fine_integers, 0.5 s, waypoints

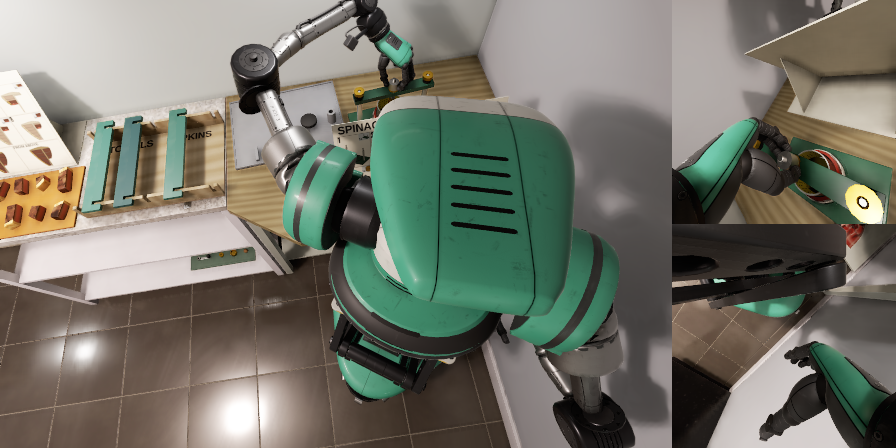R 36 -255 785, -67 -58 -46, 40 23 -89, 96, tips 15 -12 123, 21 106 124, 4 106 125, -13 107 122, -28 104 102. L 510 245 1033, 0 0 -100, 2 100 0, 22, tips 23 -29 124, 23 -67 125, 5 -64 124, -10 -43 56, -22 -42 51. Base. Camera -212 14 1778, 33 24 -91, 43 -90 -8
3645,-25452,78474,-10870,-21308,13568,9600,1497,-1205,12306,2110,10566,12423,396,10634,12532,-1254,10670,12162,-2815,10437,10222,50980,24524,103350,261,31389,-63,2197,2260,-2866,12400,2327,-6694,12520,459,-6432,12449,-992,-4322,5606,-2177,-4164,5093,0,0,0

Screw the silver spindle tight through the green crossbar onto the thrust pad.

3618,-25479,78476,-10871,-21306,13571,9600,1492,-1201,12307,2112,10562,12425,393,10631,12533,-1256,10666,12164,-2816,10434,10224,50938,24496,103374,361,31369,-61,2977,2257,-2537,12402,2334,-7042,12520,463,-6900,12446,-1029,-4303,5530,-2138,-4162,5094,1,4,1
